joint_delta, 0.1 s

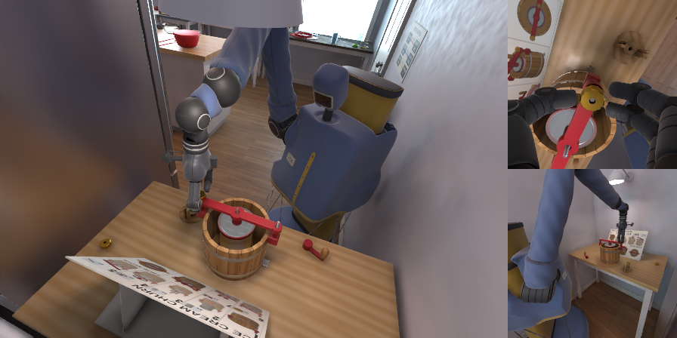R joints 161 -3 -140 98 -23 64 -39, 660 117 218, 0 -1 -100, -54 -84 1, 38, tips 0 -31 158, 15 29 160, -15 29 160. Torso joints 320. Base. Camera 810 577 738, -44 -62 -65, -85 52 8

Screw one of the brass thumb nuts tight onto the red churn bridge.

R521480459505592504296500t500500500i500500500m500501500 B500500500
